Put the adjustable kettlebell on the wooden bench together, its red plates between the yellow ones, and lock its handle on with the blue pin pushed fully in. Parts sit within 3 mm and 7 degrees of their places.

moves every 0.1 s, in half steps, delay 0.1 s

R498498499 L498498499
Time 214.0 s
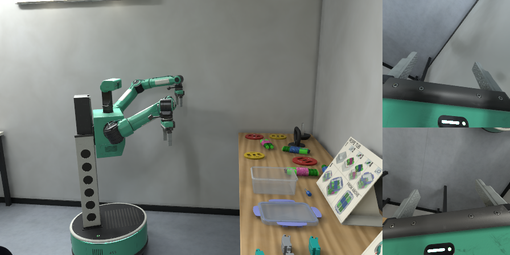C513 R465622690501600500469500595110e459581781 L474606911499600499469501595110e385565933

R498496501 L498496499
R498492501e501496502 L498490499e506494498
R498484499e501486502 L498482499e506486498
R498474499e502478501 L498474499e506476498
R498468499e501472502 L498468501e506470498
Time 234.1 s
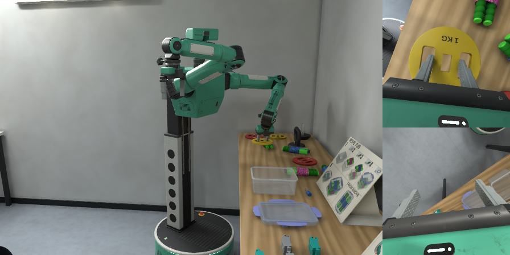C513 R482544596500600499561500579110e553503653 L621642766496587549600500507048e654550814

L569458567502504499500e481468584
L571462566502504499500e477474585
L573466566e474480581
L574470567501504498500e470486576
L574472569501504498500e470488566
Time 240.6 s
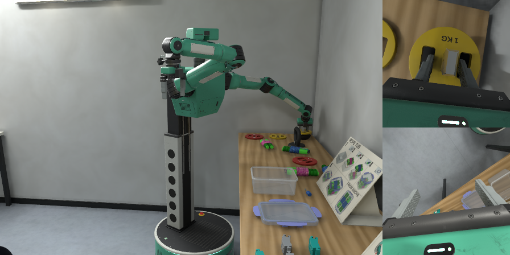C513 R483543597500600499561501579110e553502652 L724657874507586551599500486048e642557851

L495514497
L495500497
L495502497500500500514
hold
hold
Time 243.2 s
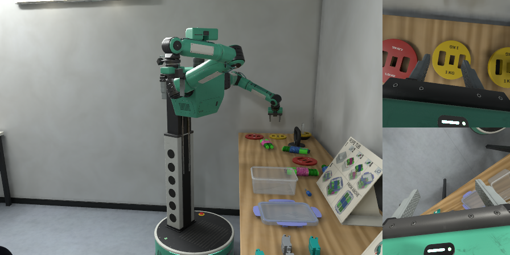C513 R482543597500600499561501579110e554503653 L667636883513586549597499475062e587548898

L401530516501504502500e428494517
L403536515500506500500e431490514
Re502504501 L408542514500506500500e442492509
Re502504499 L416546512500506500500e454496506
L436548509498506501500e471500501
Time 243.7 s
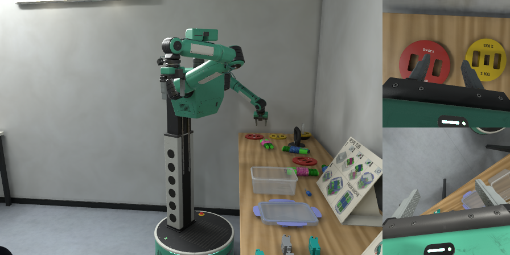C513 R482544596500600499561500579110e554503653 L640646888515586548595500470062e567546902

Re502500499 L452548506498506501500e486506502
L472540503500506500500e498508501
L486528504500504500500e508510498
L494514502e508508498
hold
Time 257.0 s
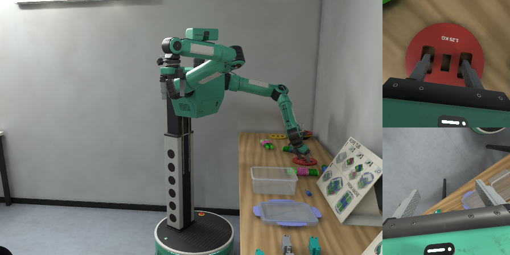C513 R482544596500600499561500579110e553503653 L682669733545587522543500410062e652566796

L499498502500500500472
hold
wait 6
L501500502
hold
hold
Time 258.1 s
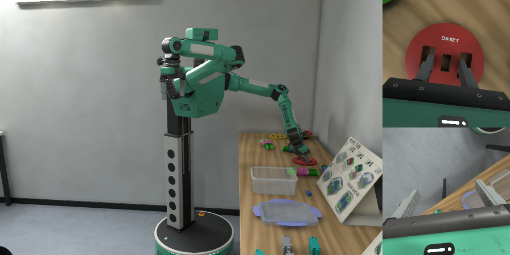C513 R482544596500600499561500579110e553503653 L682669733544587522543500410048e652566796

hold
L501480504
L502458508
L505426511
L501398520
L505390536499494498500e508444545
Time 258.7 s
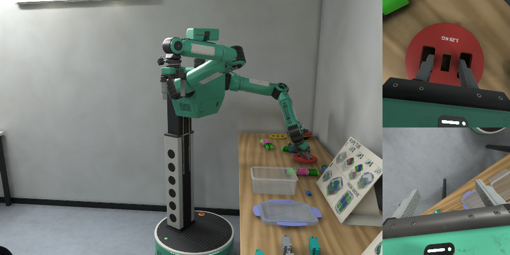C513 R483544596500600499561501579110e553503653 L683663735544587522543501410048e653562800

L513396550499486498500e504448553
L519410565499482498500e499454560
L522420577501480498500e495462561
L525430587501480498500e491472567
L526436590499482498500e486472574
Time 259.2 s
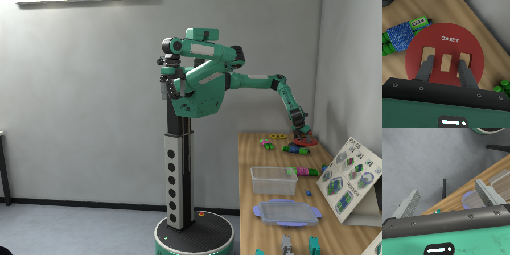C513 R483544596500600499561500579110e553503652 L687640750541587527553501415048e654549817

L525446595499482498500e483478571
L526452597501482498500e479482568
L527458596501482498500e477488568
L528466598502484499500e475494562
L528470598502484499500e474494559
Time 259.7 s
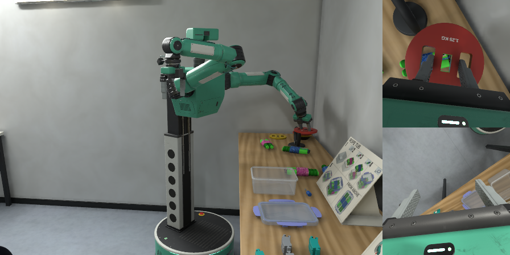C513 R483543596500600499561501579110e553503652 L695628776537587533567500426048e648544839

L526474599499484498500e472496557
L527476601499484498500e473500553
L527480601501484498500e471498547
L527484601501484498500
L526486599502484499500
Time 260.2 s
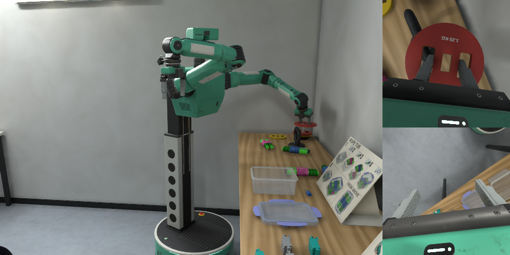C513 R483543597500600499561501579110e553503652 L704624803531587538577500436048e640543856

L527486601502484499500
L526490599501484498500
L527494601501484498500
L526496599501484498500
L524498599502482499500
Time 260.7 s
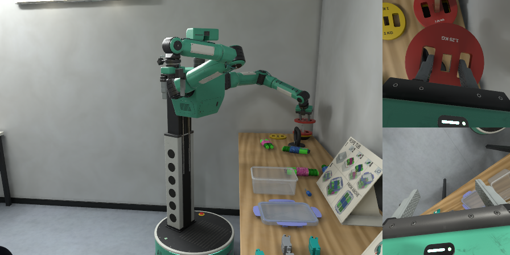C513 R483543597500600499561501579110e553503652 L712624831525587542586500449048e632545866

L526500597502482499500
L526504597501480498500e505502497
L526506597501480498500e511502489
L522510591502478499500e520500480
L519514582502476499500
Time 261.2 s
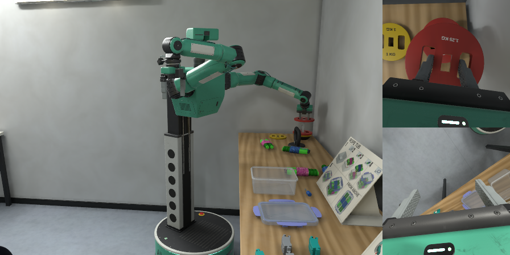C513 R483543597500600499561501579110e553503652 L720628859517587546594500465048e631546868

L514512560501476498500
L508508537501480498500
L502502516503484497500
L497498505502488499500
L494494500
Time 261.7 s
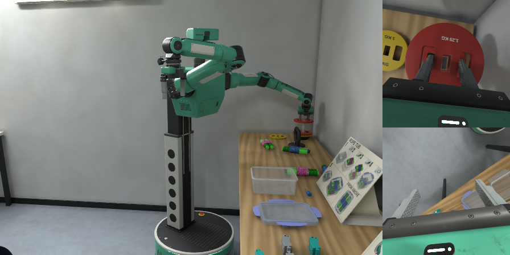C513 R483543597500600499561501579110e553503652 L725634874508587549599500485048e636548861

hold
hold
hold
hold
L495488497504500499500
L495486495
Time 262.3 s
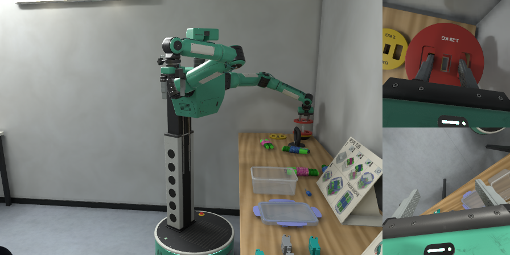C513 R483543597500600499561501579110e553503652 L725634875506587549599500487048e637548860

L494486493
hold
hold
L495496497499500498500
L493504498
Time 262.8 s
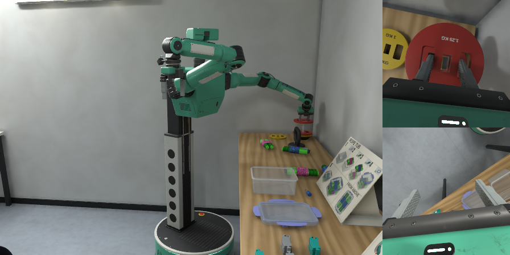C513 R483543597500600499561501579110e553503652 L724634874506586551599500487048e637548860

L493506498
L495506497
L495512497
L495520497
L495532497
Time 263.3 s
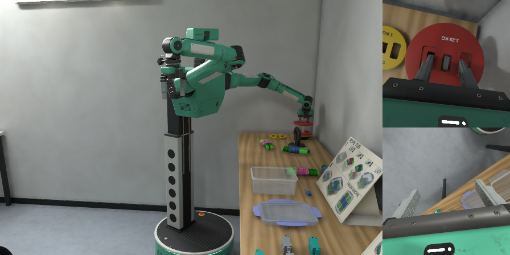C513 R483543597500600499561501579110e553503652 L724639874507586550599500487048e637550859

L495542497
L495544497
L495538497
L495524497
L495512497e511512479
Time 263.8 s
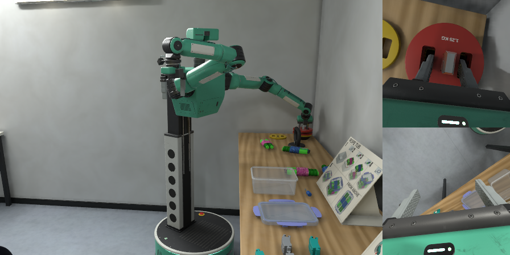C513 R483543597500600499561501579110e553503652 L724653874507586550599500487048e640556853

L495500497e510508483
L496502499499500498514e505506488
hold
hold
hold
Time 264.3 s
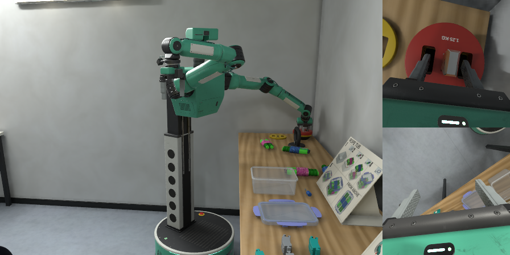C513 R482544596500600499561500579110e553503652 L724655874507586550599499487062e642558851

hold
hold
hold
L496470499
L496442501
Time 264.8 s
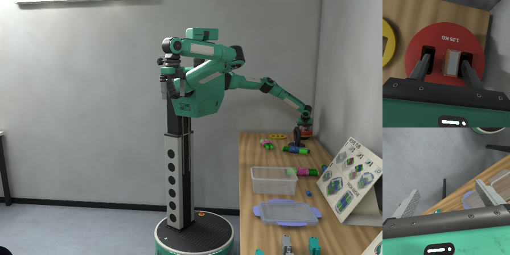C513 R482544596500600499561501579110e554503652 L724655874507586550599499487062e641558851

L496418501
L490406503
L467414509500502500500
L438436516501504502500
L415464524501504502500
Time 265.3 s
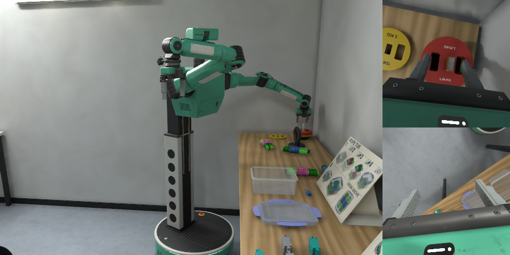C513 R483544596500600499561501579110e554503652 L719635875508586550599499486062e634548863

L405488525500506500500
L401510526500506500500
L403524524501504502500
L409536522501504502500e438504541
L414546521498506501500e447506535
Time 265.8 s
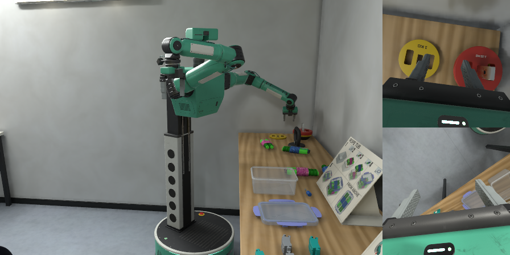C513 R482543597500600499561501579110e554503652 L695635882510586550598500481062e614546884

L426556517498506501500e462504522
L438562514501504502500
L457562509501504502500
L472556505
L486542502498502501500
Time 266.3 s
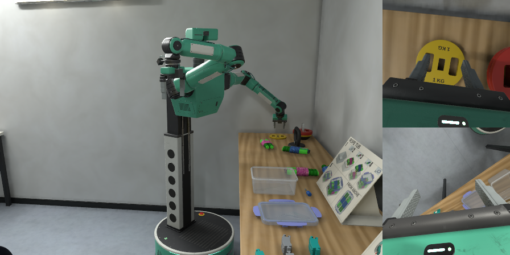C513 R482543596500600499561501579110e554503652 L679652886512586549597500476062e606547889

L494528500
L496514499
L496502499
hold
hold
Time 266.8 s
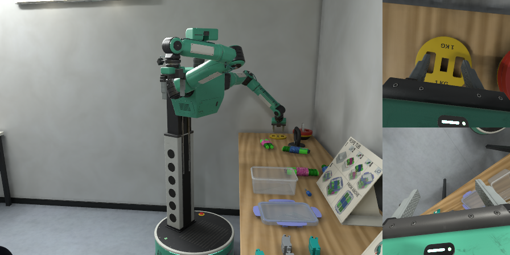C513 R482544596500600499561501579110e554503652 L678657886512587548597500476062e609547887

hold
hold
L500498500
hold
hold
L498498501
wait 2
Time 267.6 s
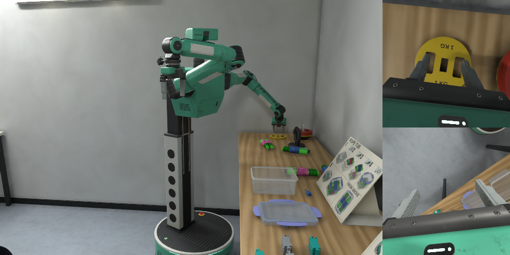C513 R482544596500600499561501579110e554503652 L678658886512587548597500476062e609547887

L495514495
L493530489501502498500
L496538491
L497540495
L498532499
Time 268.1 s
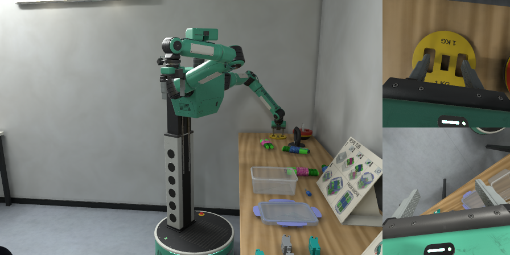C513 R482544596500600499561500579110e554503652 L678665885513586549597500475062e614547884

L498520499
L496508499
hold
hold
L498498501500500500472
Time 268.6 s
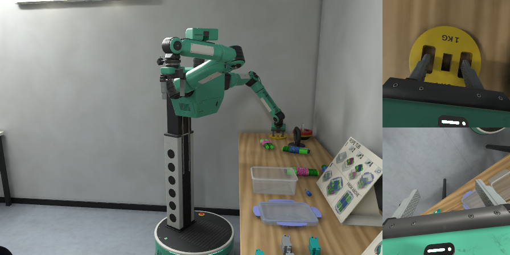C513 R482544596500600499561500579110e554503652 L677669884513586549597500475062e618548880

hold
hold
hold
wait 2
L498482501
L500460500
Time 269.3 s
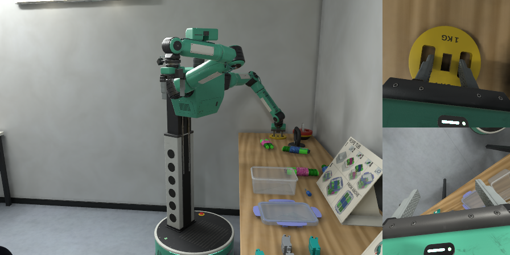C513 R482544596500600499561501579110e554503652 L677669884513586549597500475048e618548880

L504430499500500500500
L509404494
L516394492501498498500
L528396490501496498500
L544406488500496500500
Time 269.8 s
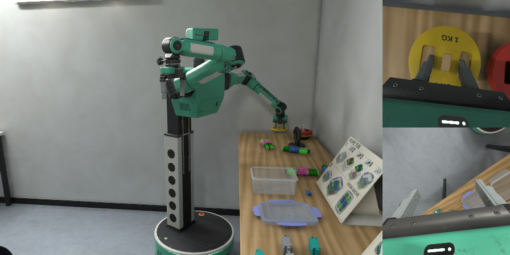C513 R482543597500600499561501579110e553503652 L681649884512587548597500476048e607546888

L558414485500496500500
L570424482502496499500
L577434480501496498500
L585448478501496498500
L589464477501494498500
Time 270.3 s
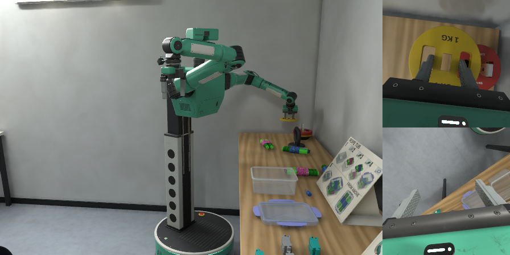C513 R483543597500600499561501579110e553503652 L699630880510587548598500480048e612546885

L587482475
L579494477501496498500
L564506483501494498500
L548512487
L527516491504496499500
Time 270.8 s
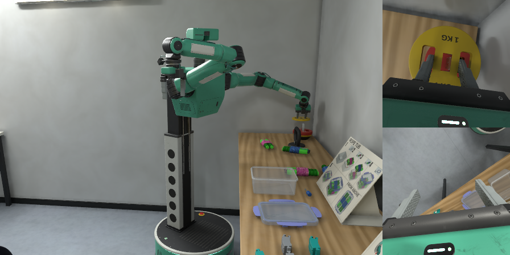C513 R483543596500600499561501579110e553503652 L721630875508587549599500485048e630548868

L511514495
L501504498
hold
hold
hold
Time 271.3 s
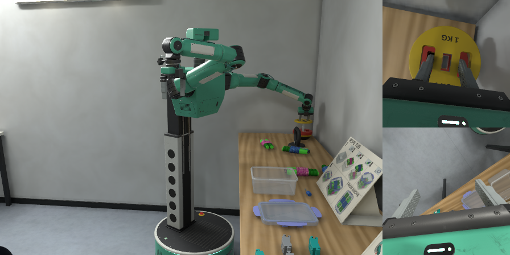C513 R483543597500600499561501579110e553503652 L724634874507586550599500486048e635550862

L496492499
hold
L494492500
hold
hold
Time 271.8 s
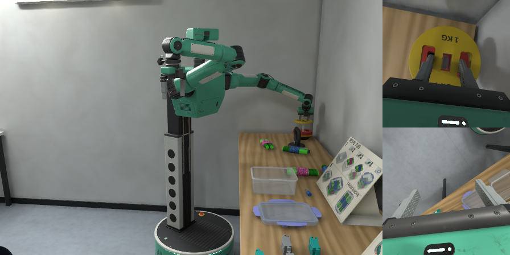C513 R483543596500600499561501579110e553503652 L724634874507586550599500486048e635550862

hold
hold
L495494497502498499500
L497500497503498497500
L497504497
L495506497
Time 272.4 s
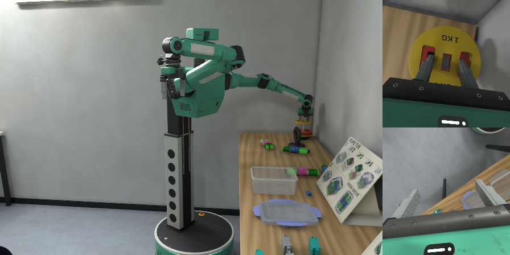C513 R483543596500600499561501579110e553503652 L724636874507586551599499487048e636551861

L495508497
L495514497e514506482
L495526497e515510477
L498536499e516518473
L495538497e518522473
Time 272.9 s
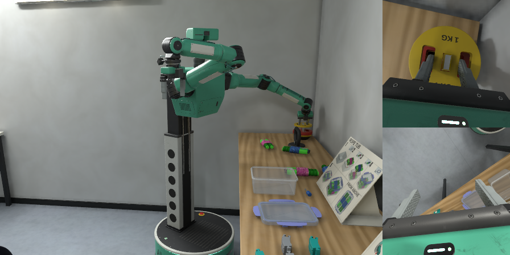C513 R483543596500600499561501579110e553503652 L724643874507586551599499487048e637553859

L495532497
L495522497
L496512499
hold
L496500499500500500514
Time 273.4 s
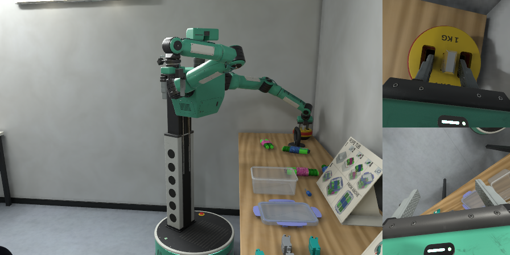C513 R483543596500600499561501579110e553503652 L724652874507586551599500487048e640557854

hold
hold
hold
hold
hold
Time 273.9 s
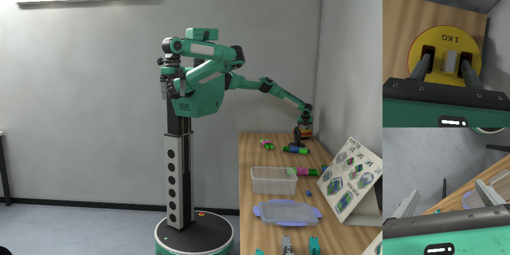C513 R483544596500600499561501579110e554503652 L724652874507586551599500487062e640558853

hold
hold
L498496499
hold
L498494499
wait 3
L498468501
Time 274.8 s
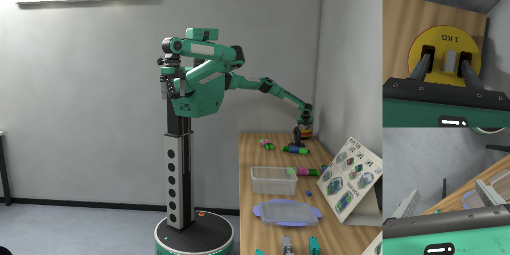C513 R482544596500600499561501579110e553503652 L724652874507586551599500487062e640558853

L498436499
L492412494
L485402483499500498494
L472412458494500500500
L459434430488500503500
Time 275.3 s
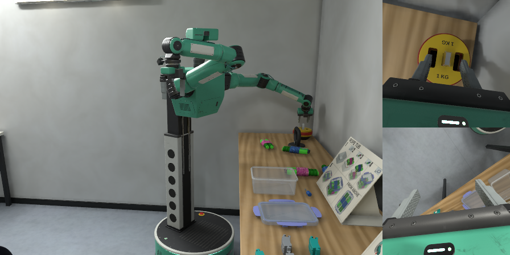C513 R482544596500600499561501579110e553503652 L722633871508586550599499487056e636550862

L450456414488500503500
L446470405488500503500
L443482401486500504500
L443490401486502502500e499492504
L443498403486502504500
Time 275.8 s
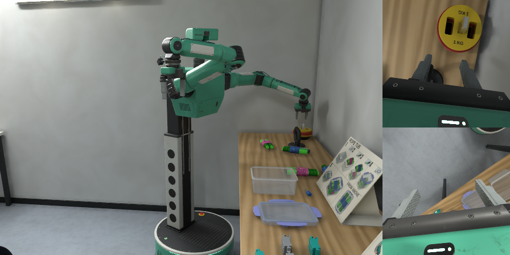C513 R482544596500600499561501579110e554503652 L709624847506591540599499486056e629547869

L446504407486500504500
L451514418486500504500
L461518432488500503500
L473522453488500503500
L483522474490500503500
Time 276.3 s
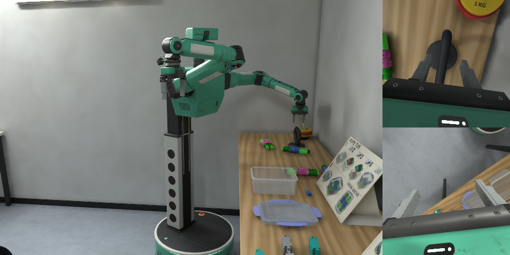C513 R482544596500600499561501579110e554503652 L698627825505595530599500486056e630546869

L489512489
L495502495496500501500
L498498499
hold
hold
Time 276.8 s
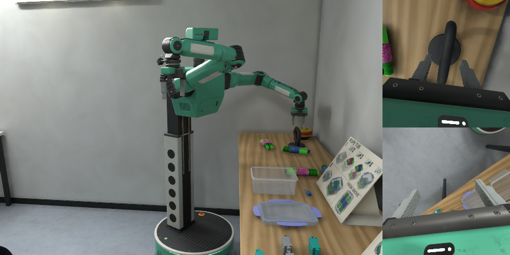C513 R482544596500600499561501579110e554503652 L696630823504597525599500486056e630547869

hold
L496498501
hold
L498498501
hold
L498498499
hold
L498508501
L499526504502502499500
L499540504
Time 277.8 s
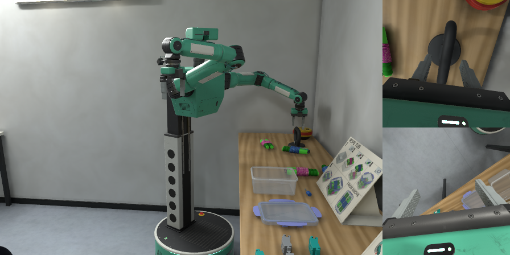C513 R482544596500600499561500579110e554503652 L696632823504597525599500486056e630547869

L499546502
L498542501e513502486
L496530501
L498514499
hold
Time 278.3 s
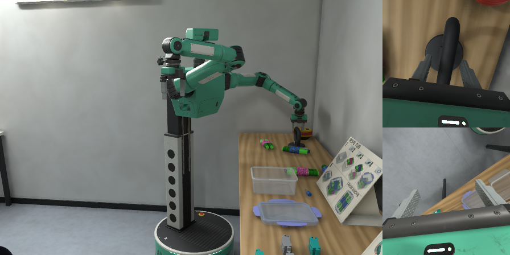C513 R483544596500600499561500579110e554503653 L697643824504596526599500485056e633548866

hold
L498496501499500498460
L498498501499500498460
L498498499500500500460
L498496499500500500477
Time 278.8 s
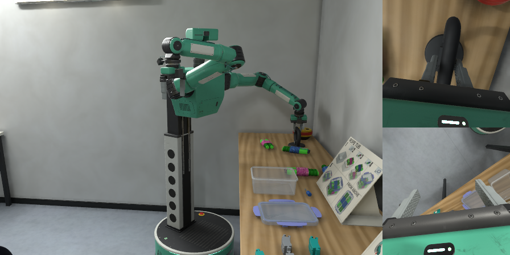C513 R482544596500600499561501579110e554503653 L697643824505596526599499485026e633549866

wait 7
L498494499
hold
hold
L496476499
L496452501
L501418504
L498386507
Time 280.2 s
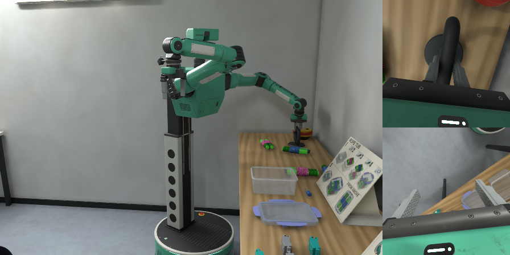C513 R483543597500600499561501579110e553503652 L697640824504596526599500485026e632548867

L498376517
L501382529
L507394544500498500500
L513402557
L515416573
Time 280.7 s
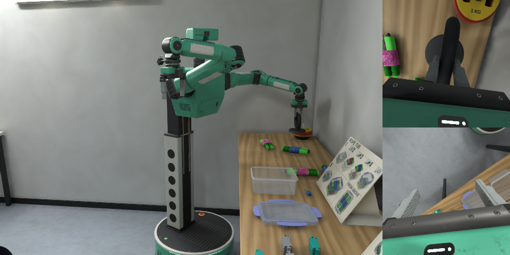C513 R482543596500600499561501579110e553503652 L698614831504597526599500485026e625545874

L516432583
L515456589
L515476587499498498500
L513496571
L510508553
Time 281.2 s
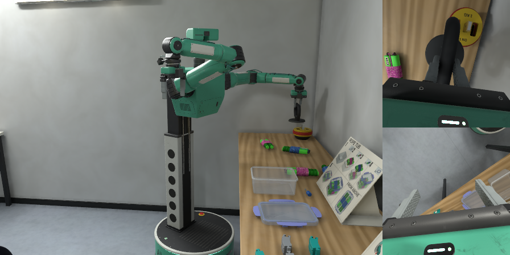C513 R483543597500600499561501579110e553503652 L704602854504597525599500486026e618545880

L504514530
L499512513
L496500501
L493490498
hold
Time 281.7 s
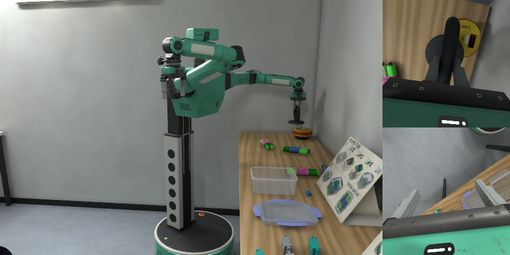C513 R483543597500600499561501579110e553503652 L706608863504597525599500486026e617545881

hold
hold
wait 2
L495486495
hold
hold
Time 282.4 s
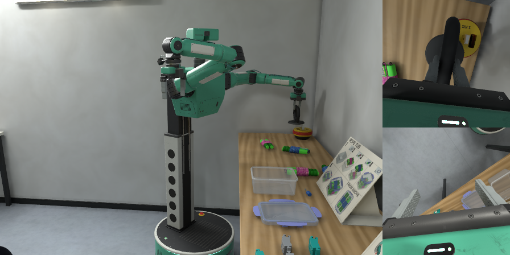C513 R483543597500600499561501579110e553503652 L706608862504597525599500486026e617545881

hold
L508486508502498499500
L525486518
L540486525
L545486529
